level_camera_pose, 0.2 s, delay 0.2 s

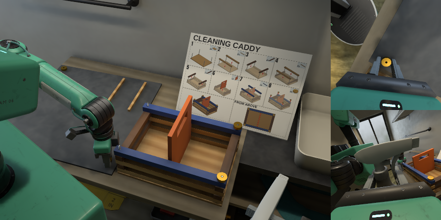R 132 505 262, -83 1 55, 55 17 82, 51. L -202 796 644, -1 100 0, -6 0 100, 31. Base. Camera 818, -1 67 74, 100 2 0
R533626316417501555555517582051 L450699411499600500494500600031 B500500500

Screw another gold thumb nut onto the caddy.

R533626316417501555555517582046 L450699411499600500492500600031
